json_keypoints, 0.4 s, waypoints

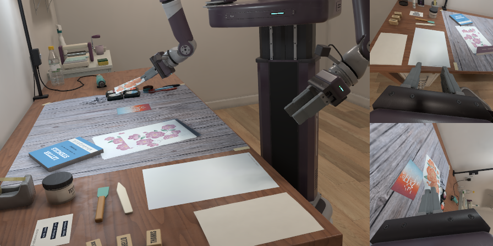R 231 -460 128, 23 -83 -51, 4 -52 86, 1. L 546 255 137, 48 -65 -59, -81 -59 1, 50. Camera 1401 530 429, -78 -54 -32, -54 83 -10
{"right": {"points": [204.2, -360.7, 189.1, 230.9, -454.7, 118.6, 231.7, -465.8, 137.0]}, "left": {"points": [488.7, 333.7, 207.6, 517.7, 234.5, 137.4, 573.7, 275.7, 136.8]}}

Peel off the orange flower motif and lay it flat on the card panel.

{"right": {"points": [202.3, -361.3, 190.5, 228.8, -455.7, 120.6, 229.5, -466.1, 137.7]}, "left": {"points": [488.6, 334.0, 207.4, 517.7, 234.8, 137.3, 573.7, 276.0, 136.6]}}
